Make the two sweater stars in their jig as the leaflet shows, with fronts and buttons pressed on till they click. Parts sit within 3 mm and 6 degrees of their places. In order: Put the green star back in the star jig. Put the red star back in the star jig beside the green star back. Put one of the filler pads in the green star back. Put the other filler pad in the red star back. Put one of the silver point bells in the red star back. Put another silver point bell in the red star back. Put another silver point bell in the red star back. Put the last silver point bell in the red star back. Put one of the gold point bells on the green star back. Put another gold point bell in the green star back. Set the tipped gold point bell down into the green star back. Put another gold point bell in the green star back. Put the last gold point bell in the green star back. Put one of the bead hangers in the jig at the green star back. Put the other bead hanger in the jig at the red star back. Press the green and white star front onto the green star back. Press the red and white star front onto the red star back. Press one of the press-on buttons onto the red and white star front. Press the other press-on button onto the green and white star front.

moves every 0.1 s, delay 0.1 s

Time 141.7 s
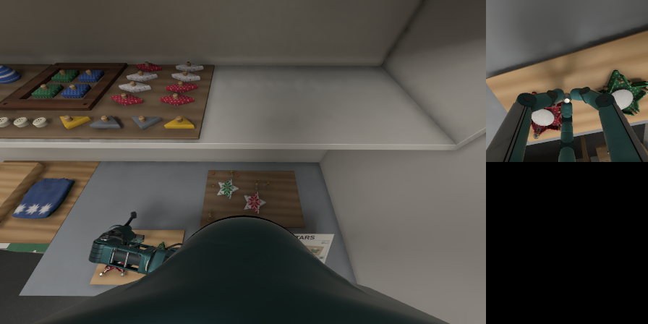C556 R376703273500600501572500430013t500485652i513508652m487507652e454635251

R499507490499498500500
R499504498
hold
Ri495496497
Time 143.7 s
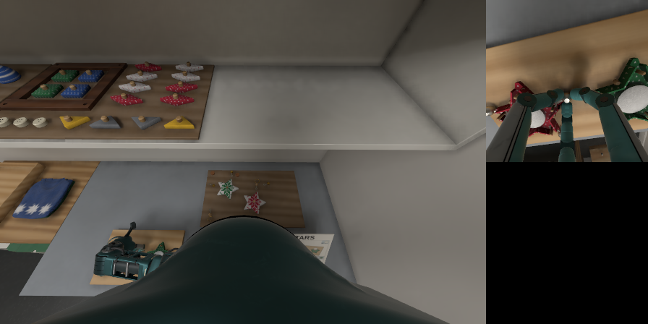C556 R376711270500600500574500432013t500485652i513507652m487507652e452634250

Rt500503498i497497498m503497498
Rt500501499i499499499m501499499
Rt500499500i501500500m499500500
Rt500499500m499501500
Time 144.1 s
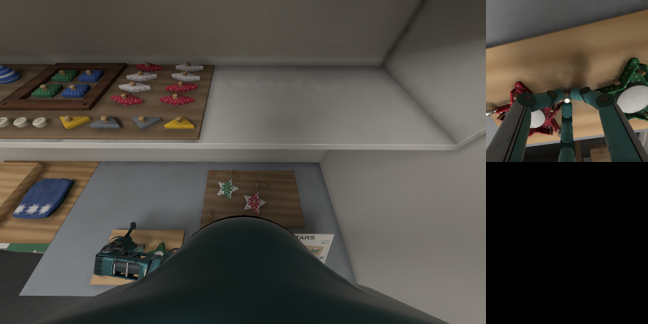C556 R376711270500600500574500432014t500484652i514508652m487508652e452634250

Rt500498500i502501500m498501500
Rt500497500i502501500m498501500
Rt500497500i503502500m497501500
hold
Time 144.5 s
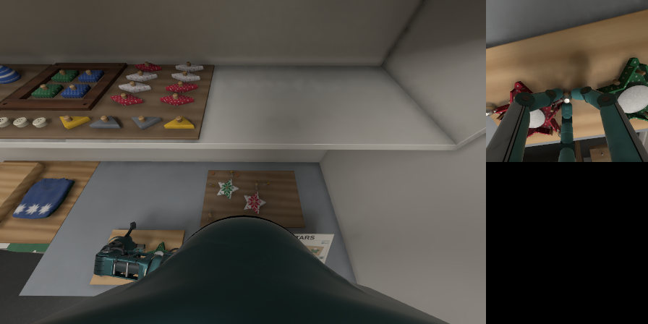C556 R376711270500600500574500432019t500482652i515509652m485509652e452634250

hold
hold
R500499500
R500496500
R501492501t500499500
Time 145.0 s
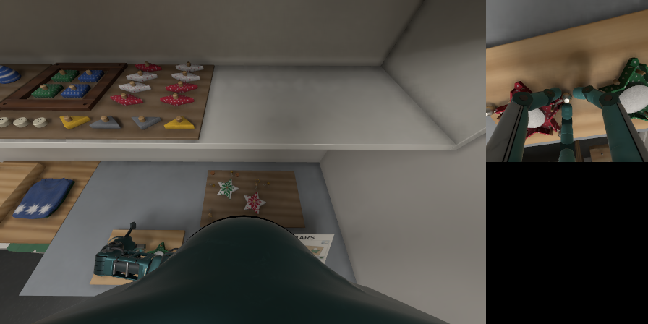C556 R376710270500600500574500432023t500480652i517510652m483510652e452634250

R502485504500501500500m499500500
R504480512500504499500
R510480532500511499500
R518484551500518498500
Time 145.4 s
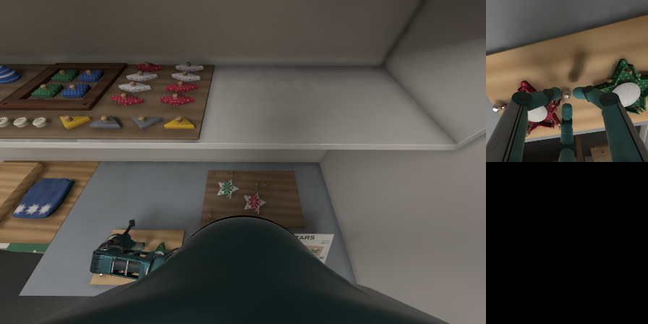C556 R377704274501600500571499429024t500479652i517510652m482510652e454635253

R525490561500521497500
R528496562500521497500
R532503559500520497500
R535507557501519498500
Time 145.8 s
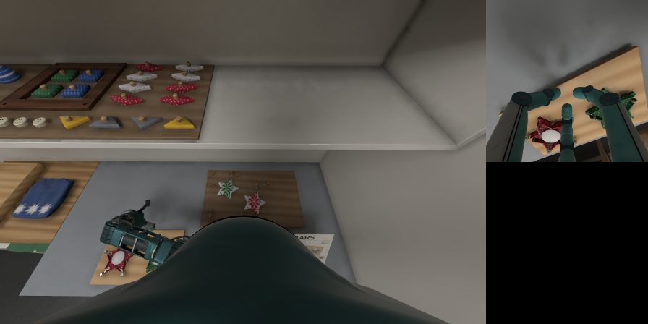C556 R391701302504600498543497410024t500479652i517510652m482510652e456634262

R539509554501519499500
R541509552501519499500
R545507550501520500500
R547503549501520501500
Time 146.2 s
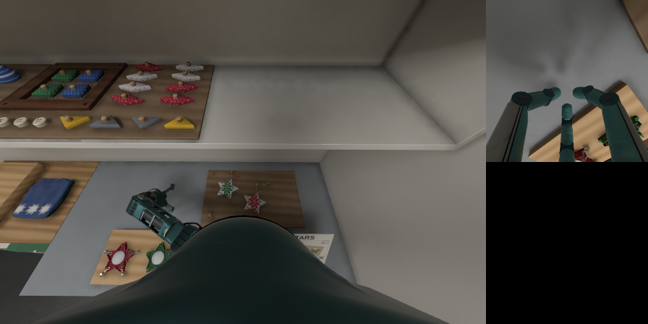C556 R408704325504600497515497401024t500479652i517510652m482510652e461634271

R550501546500521500500
R551498543500522500500
R554497540500522499500
R556497537499521498500
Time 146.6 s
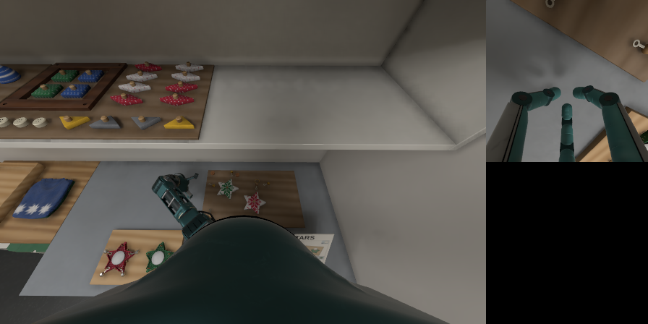C556 R431704344503600496483496402024t500479652i517510652m482510652e468634279

R558498533499521498500
R560499530500521498500
R562499526500521498500
R564499523501521498500
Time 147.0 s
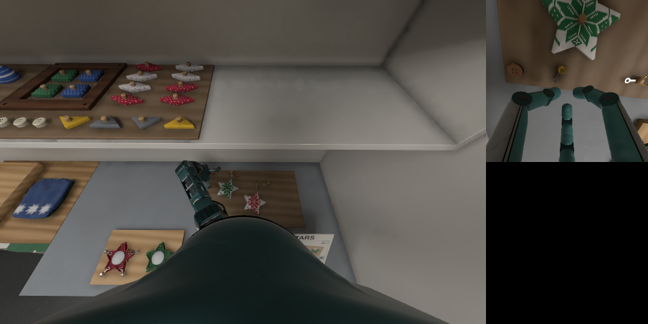C556 R453704355503600493457495410024t500479652i517510652m482510652e476632287

R565500518502521499500
R565501514502520499500
R566502510502520499500
R567502506502520499500
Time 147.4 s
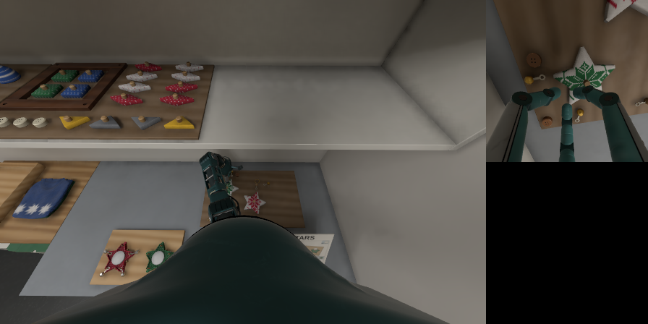C556 R484704363502600495429498430024t500479652i517510652m482510652e486633291

R568503502502521499500
R567504499502520499500
R565504495501520499500
R562503493501519500500
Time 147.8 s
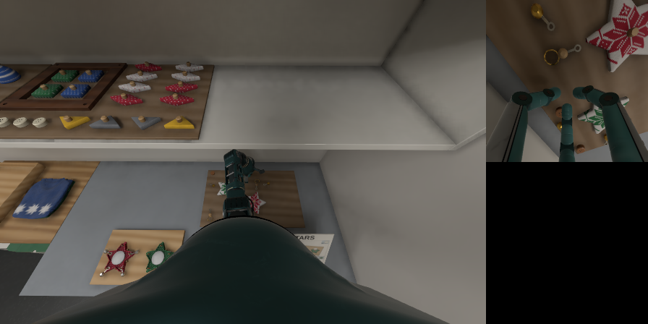C556 R510705363501600497413499451024t500479652i517510652m482510652e498633292

R554502493502517500500
R545502492502514500500
R532502493502511499500
R522501495501507499500
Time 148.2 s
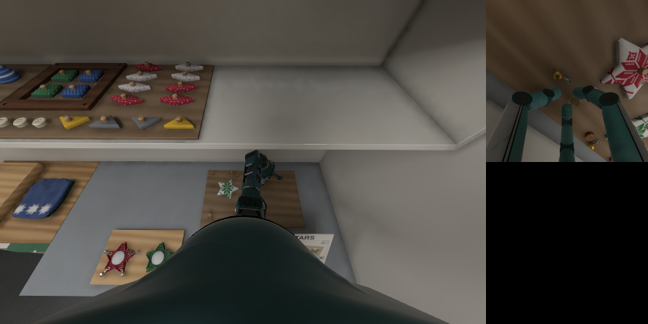C556 R533706359500600499403499475024t500479652i517510652m482510652e506632292

R512500497500504499500
R505500499
hold
hold
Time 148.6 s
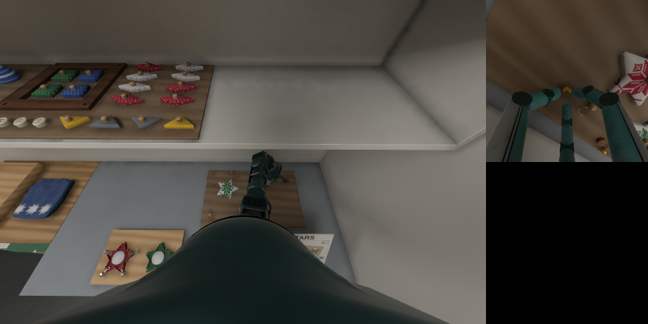C556 R537707358500600499402500479024t500479652i517510652m482510652e507632292

hold
R500506500501500501500
R501513500
R501514499
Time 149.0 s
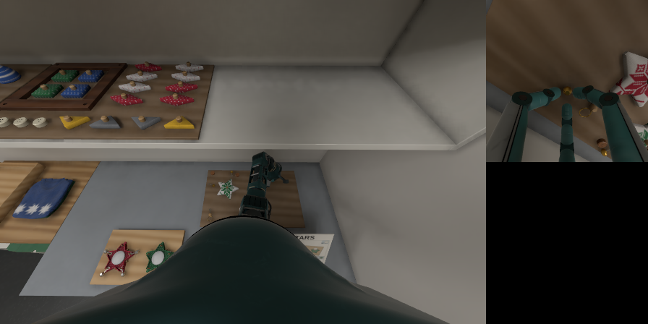C556 R537710358499600500402500479024t500479652i517510652m482510652e508632293

R501511499
R500508500
R500505500
hold
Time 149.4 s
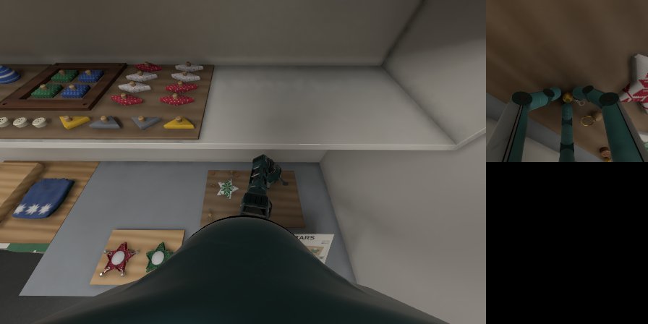C556 R537713358499600500402500479024t500479652i517510652m482510652e508631294

hold
R500500500500501500500
hold
hold
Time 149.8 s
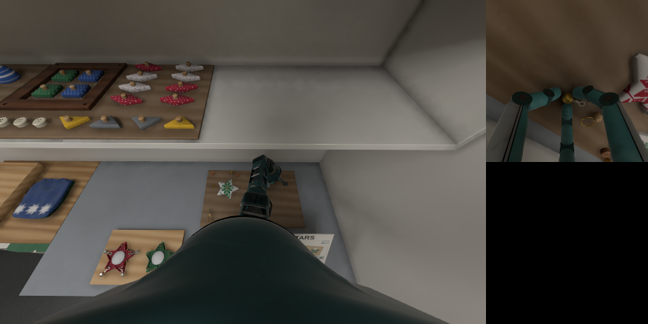C556 R537713358500600500402500480024t500479652i517510652m482510652e508630295

Rt500501500i498499500m502499500
Rt500504500i496498500m504498500
hold
Rt500504500i496498500m504498500
Rt500504500i496498500m504498500
Ri496498500m504498500
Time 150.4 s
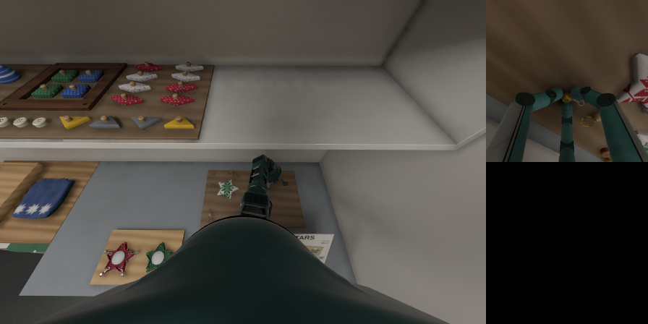C556 R537713358500600500402500480015t500484652i513508653m486508653e508630295

Rt500501499i497498498m503498498
Rt500504497i493496495m507496495
Rt500508496i489494493m511494493
hold
Ri491495495m509495495
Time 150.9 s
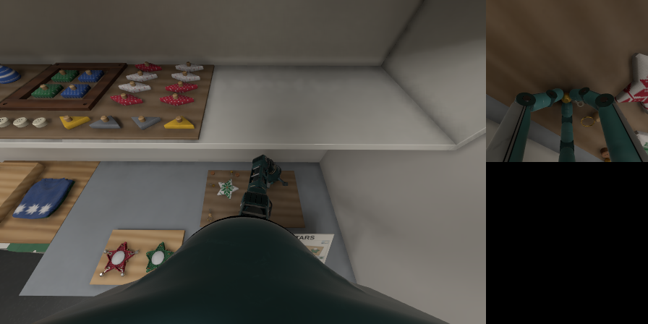C556 R537713358499600500402500480012t500485652i512507651m488507651e508630295

R500497500
R500494500
R500491500
R500489500
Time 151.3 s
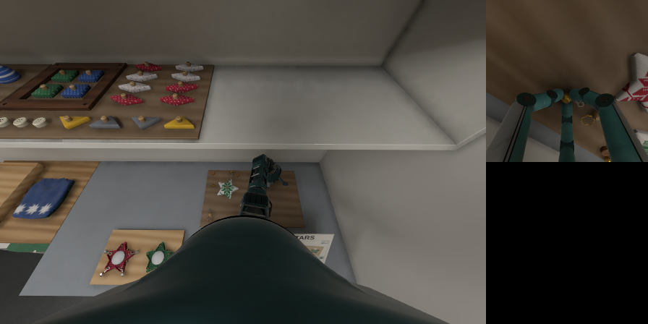C556 R537712358500600500402500480012t500485652i512507651m488507651e508631294

R500490500
R500493500
R500496500t500506497i493496497m507495497
Rt500505498i495497498m505496498
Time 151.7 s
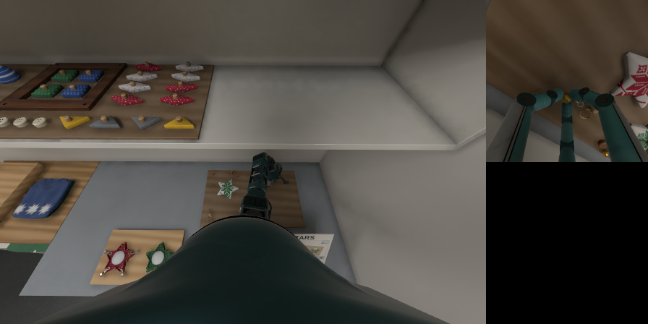C556 R537708359500600500402500480012t500485652i512507651m488507651e508632292

hold
Ri495496497m505496497
R499500500i495496497m505496497
R496500500500499500500t500504498i496497498m504497498
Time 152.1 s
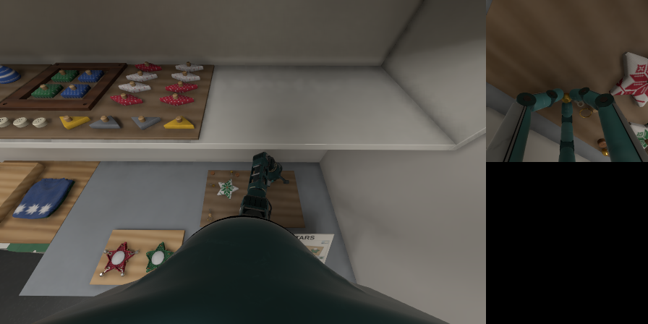C556 R537708358499600500402500480012t500484652i512507652m488507652e508632292

R491499500499497500500i497497498m503497498
R478497501497493500500i497497498m503497498
R464495503495489499500t500503499i498497499m502497499
R450493503494485499500i498497499m502497499
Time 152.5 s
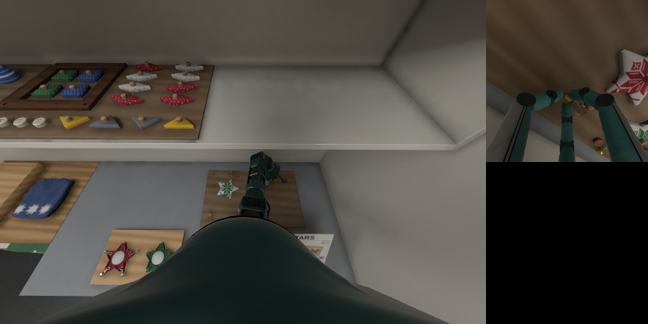C556 R527707359500600496405499470013t500484652i512507652m487507652e503633292

R439492501495482500500i498497499m502497499
R434492499496480502500i498497498m502497498
R433493497497479503500t500504498i497497498m503497498
R433495494497478503500i497496498m503496498
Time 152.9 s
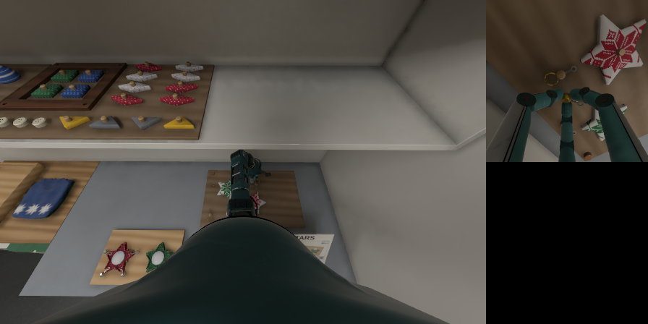C556 R501703359501600490417496444013t500484652i512507652m487507652e493634290

R433497491498477502500t500505498i496496498m504496498
R434498489498476502500i497496498m504496498
R435498486497475502500i497496498m504496498
R436498482496475501500i497496499m504496498
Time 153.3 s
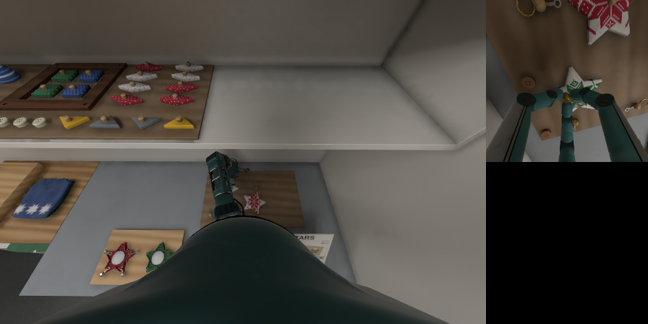C556 R475702355503599488438492422013t500484652i512507652m487507652e483635286

R437498478495475500500i497496499m504496498
R438498474495476501500i497496498m504496497
R440498471495476502500i497496498m504496498
R442498467496476502500i497496498m504496498
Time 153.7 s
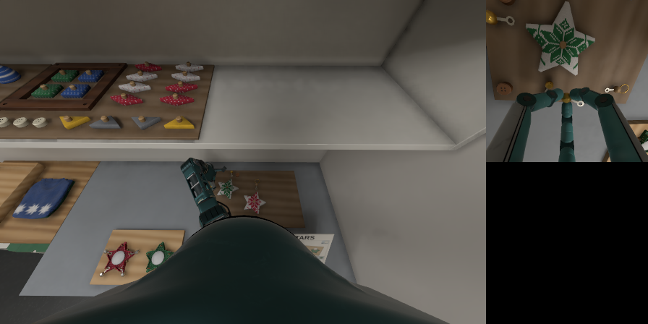C556 R449701345508598483471486405013t500484652i512507652m487507652e473634282

R444498464497475502500i497496498m504496498
R447499459498474503500i497496498m504496498
R450499456500473504500i497496498m504496498
R454499453501472504500i497496498m504495498
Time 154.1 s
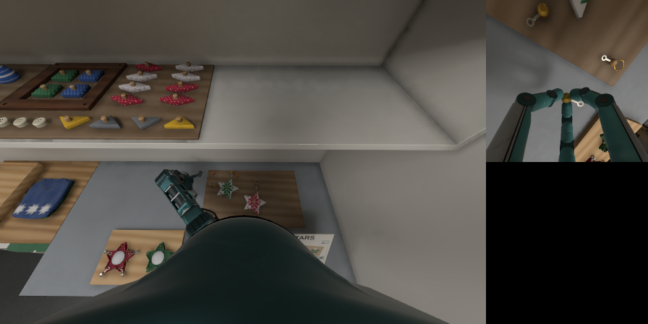C556 R425701329512598483509482402013t500484652i512507652m487508652e466636274

R457498450502472505500i497497498m504495498
R459496448502473506500i497497498m504495497
R461495446501474507500i497497498m504495497
R464495445500474507500i497496498m504496497
